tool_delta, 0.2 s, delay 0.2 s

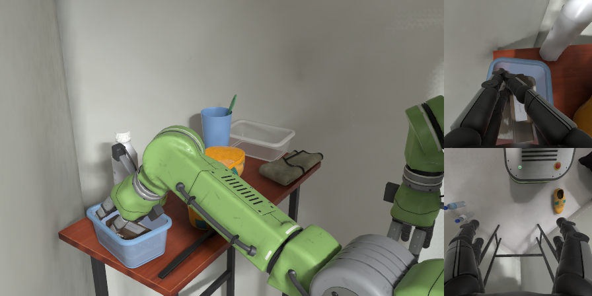R 327 499 647, 0 100 0, -57 0 -82, 126, tips 18 -74 147, 18 74 147, -18 74 147, -18 -74 147. L -185 453 709, -48 72 51, 70 -5 72, 0, tips 18 -21 145, 18 -31 158, -18 -23 158, -18 23 158. Camera 510, 0 41 91, 100 -1 0

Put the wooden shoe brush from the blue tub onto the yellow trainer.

R500500500 L524501474t500488489i500521497m500518496r500478495
